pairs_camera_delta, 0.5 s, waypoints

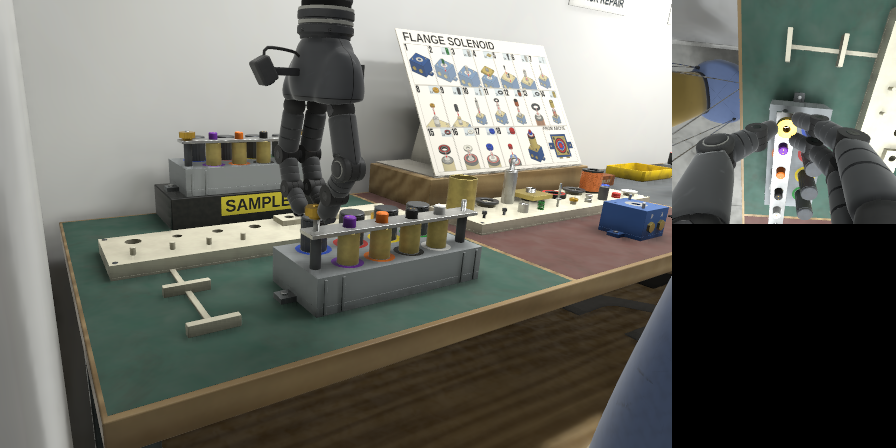R -20 -28 560, -5 96 29, -55 -27 79, 15, tips 0 -19 176, 15 19 178, -15 18 178. Base. Camera 268, 4 -96 -28

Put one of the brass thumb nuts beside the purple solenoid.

position x=+0 y=+9 z=+2 grip=-15 thumb thumb_x=+0 thumb_y=+10 thumb_z=-3 index index_x=+0 index_y=-9 index_z=-3 middle middle_x=+0 middle_y=-8 middle_z=-3 | base forward=+0 left=+0 turn_left=+0.0
